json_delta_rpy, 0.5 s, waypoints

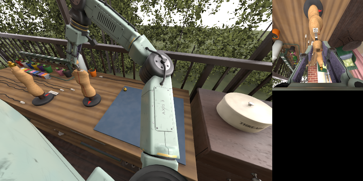R 462 558 316, -27 42 -86, -91 -41 9, 26. Base. Camera 228 44 506, 64 40 -66, 53 -85 0

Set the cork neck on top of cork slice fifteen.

{"arm": {"position": {"x": 1.7, "y": -0.1, "z": -10.0}, "rotation": {"roll": 0.1, "pitch": -0.2, "yaw": 0.1}, "grip": 0.17}, "base": {"forward": -0.6, "left": 0.1, "turn_left": 0.0}}
